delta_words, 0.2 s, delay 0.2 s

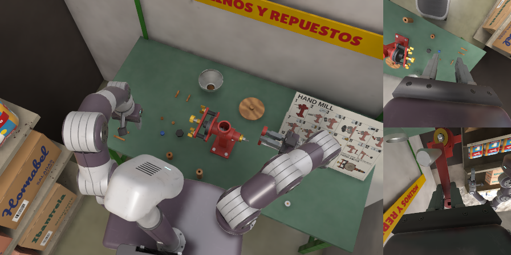R 229 1255 520, -91 -1 43, -42 -1 -91, 20. L -259 1132 521, 0 100 -1, -99 0 17, 42. Base. Camera 1515, -4 91 41, 100 4 0

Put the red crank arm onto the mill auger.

R left 2 down 100 near 2 cw 3 tipleft 1 close 20 L away 1 B500500500
